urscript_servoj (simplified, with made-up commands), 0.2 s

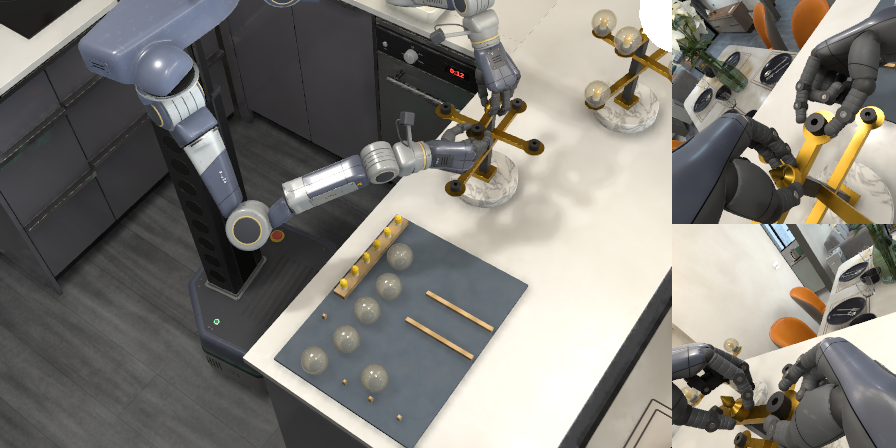R joints 18 48 -58 79 54 -27 69, 618 99 255, 8 97 -25, 100 -8 0, 17, tips 15 24 124, 15 69 126, 6 43 74, -10 41 66, -22 40 59. L joints 35 76 -56 74 68 -81 -5, 615 174 261, -1 1 -100, -83 56 1, 16, tips 18 -33 124, 23 -63 124, 6 -65 125, -10 -40 61, -21 -40 55. Torso joints 702. Base. Camera 1046 -1074 1614, -34 49 -80, 87 49 -8
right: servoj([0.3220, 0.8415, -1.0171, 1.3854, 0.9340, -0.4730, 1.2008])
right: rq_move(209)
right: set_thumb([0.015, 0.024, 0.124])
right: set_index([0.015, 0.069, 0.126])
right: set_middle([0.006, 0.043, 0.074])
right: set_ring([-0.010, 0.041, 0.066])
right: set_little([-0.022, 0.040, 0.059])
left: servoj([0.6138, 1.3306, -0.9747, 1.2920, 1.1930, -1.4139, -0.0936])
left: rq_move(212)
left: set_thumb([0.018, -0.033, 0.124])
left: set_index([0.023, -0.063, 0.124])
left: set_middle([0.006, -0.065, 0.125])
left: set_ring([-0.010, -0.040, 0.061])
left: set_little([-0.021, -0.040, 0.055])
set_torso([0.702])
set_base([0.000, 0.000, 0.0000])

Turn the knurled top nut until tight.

right: servoj([0.3211, 0.8434, -1.0182, 1.3807, 0.9394, -0.4705, 1.1970])
right: set_middle([0.006, 0.044, 0.075])
right: set_little([-0.021, 0.040, 0.059])
left: servoj([0.5375, 1.3697, -0.8984, 1.0205, 1.4399, -1.5202, -0.6881])
left: rq_move(250)
left: set_thumb([0.017, -0.039, 0.122])
left: set_index([0.023, -0.061, 0.123])
left: set_middle([0.006, -0.062, 0.124])
left: set_ring([-0.010, -0.041, 0.061])
left: set_little([-0.021, -0.039, 0.055])
set_base([0.000, 0.000, 0.0001])
